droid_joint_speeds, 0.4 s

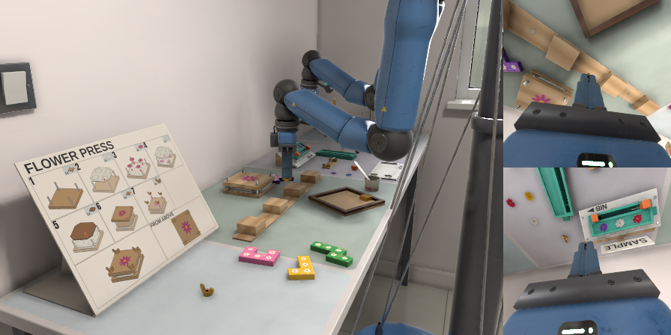R joints 23 19 98 0 -111 -19, 518 -405 153, 10 -4 -99, 8 100 -3, 2. L joints -20 -2 114 0 -112 44, 391 102 88, 0 0 -100, -40 91 0, 2. Torso joints 749. Base. Camera -58 1202 443, 44 -86 -27, -89 -45 -2

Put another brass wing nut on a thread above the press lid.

[-0.49, -0.25, 0.28, -0.02, 0.01, -0.56, 1.00, 0.10, 0.29, -0.28, 0.01, 0.00, 0.65, 1.00, 0.000, 0.000, 0.000, 0.000]
